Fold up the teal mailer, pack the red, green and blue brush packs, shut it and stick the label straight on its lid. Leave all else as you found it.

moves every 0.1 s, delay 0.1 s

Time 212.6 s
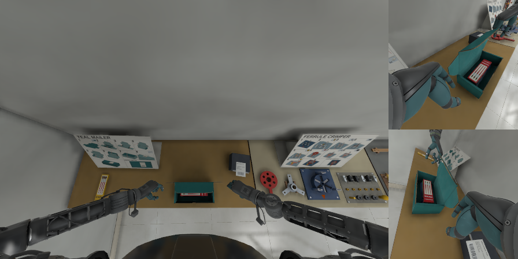C568 R554701237488599502419489558017t515525624i515569626m506543574r490540566e640591205 L451703233532589466450486415017t515476625i515431626m506457574r490460566e362595206 E500569

L500500500
hold
L501499499499500499500
L502499497498500497500
L505497495497499494500
L507495494496497491500
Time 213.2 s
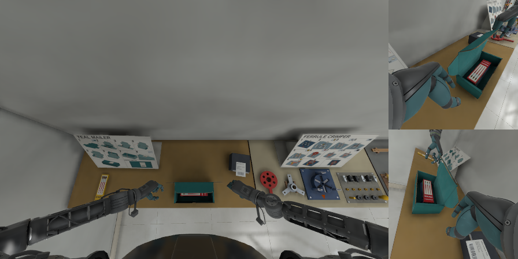C568 R554701237488599502419489558017t515525624i515569626m506543574r490540566e640591205 L452703232535586464449485415017t515476625i515431626m506457574r490460566e362595206 E500569

L508493494495494488500
L508491497495492486500
L506490502496490485500e500499499
L504490508498487485500e500499502
L498491516500483486500e499498502
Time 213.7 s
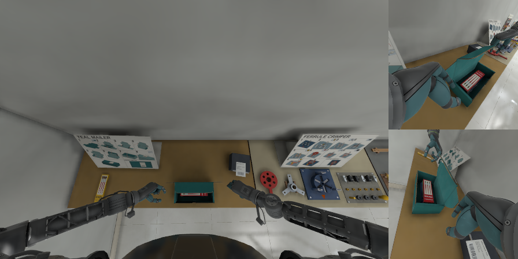C568 R554701237488599502419489558017t515525624i515569626m506543574r490540566e640591205 L456698231556574464457489410017t515476625i515431626m506457574r490460566e362594206 E500569

L493493519501481488500e499499500
L488495521502481491500e499498500
L485498522503481494500e499498500
L483500521503482497500e500499500
L483502517502485499500e500500499
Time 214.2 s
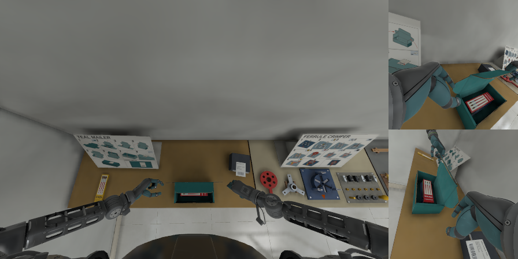C568 R554701237488599502419489558017t515525624i515569626m506543574r490540566e640591205 L452695242576564488486498401017t515476625i515431626m506457574r490460566e362594206 E500569

L486501512502489500500e500500499
L491501507502494500500
L496501503501497500500
hold
hold
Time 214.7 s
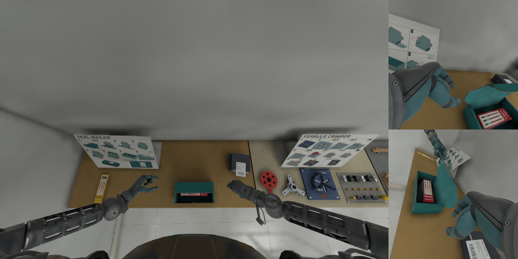C568 R554701237488599502419489558017t515525624i515569626m506543574r490540566e640591205 L447696247577564500500500400017t515476625i515431626m506457574r490460566e362594206 E500569

hold
hold
R500501499499500501500
R500501496498501501500
R499502493495501501500
R498502491493501502500
